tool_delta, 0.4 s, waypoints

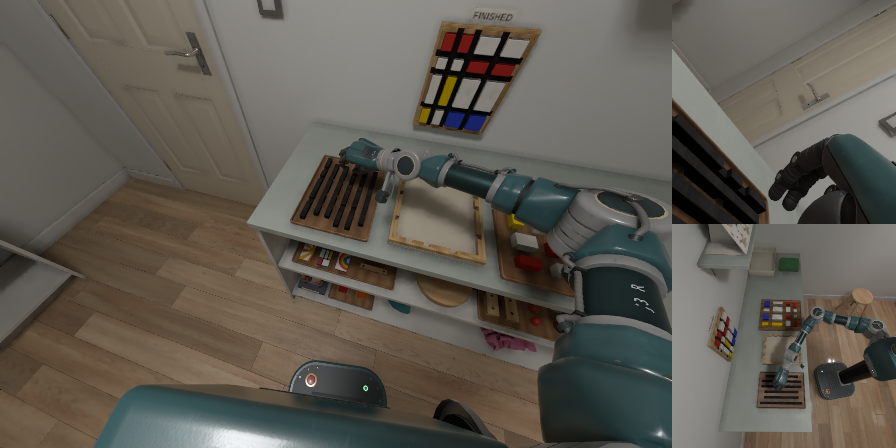R 43 461 544, -21 81 54, -83 -44 33, 19, tips 15 29 124, 24 64 125, 6 64 126, -10 40 66, -21 39 60. Base. Camera 554, 0 81 58, 100 0 0

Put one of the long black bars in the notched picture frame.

R538481503524541512499t500500500i500500500m500500500r500501500l500500500 B500500500
